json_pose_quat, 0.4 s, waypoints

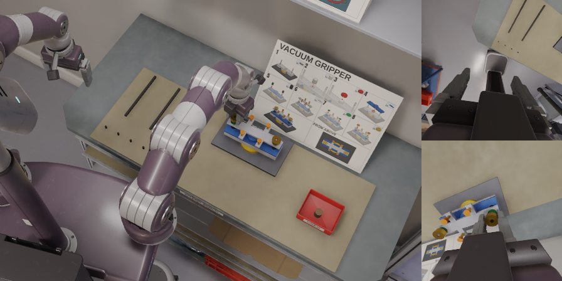R 533 -308 127, -1 0 -100, 44 90 0, 28. L 396 142 370, 0 0 -100, 0 -100 0, 94. Base. Camera -349 -407 1627, 46 9 -88, 25 -97 3
{"right": {"position": [0.533, -0.308, 0.127], "rotation": [0.004, -0.226, -0.974, 0.001], "gripper": 0.028}, "left": {"position": [0.396, 0.142, 0.370], "rotation": [0.002, 1.000, 0.000, 0.002], "gripper": 0.094}, "base": [0.000, 0.000, 0.000]}

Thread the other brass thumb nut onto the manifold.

{"right": {"position": [0.534, -0.308, 0.119], "rotation": [0.003, -0.226, -0.974, 0.001], "gripper": 0.020}}
